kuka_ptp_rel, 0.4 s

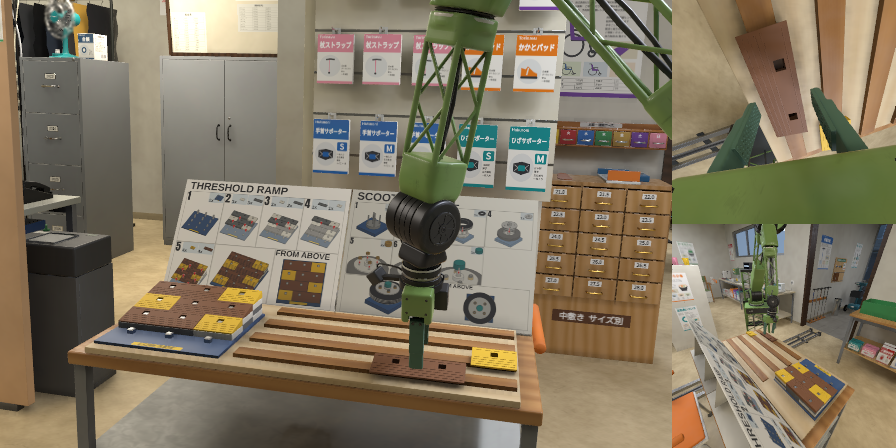R joints -11 38 133 -66 13 48, 653 62 57, 10 -19 -98, 46 -86 21, 66. Torso joints 586. Base. Camera 48 969 478, 65 -74 -19, -75 -67 3

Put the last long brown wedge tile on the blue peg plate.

PTP_REL {A1 0.06, A2 0.60, A3 0.08, A4 -2.65, A5 -0.25, A6 2.66}
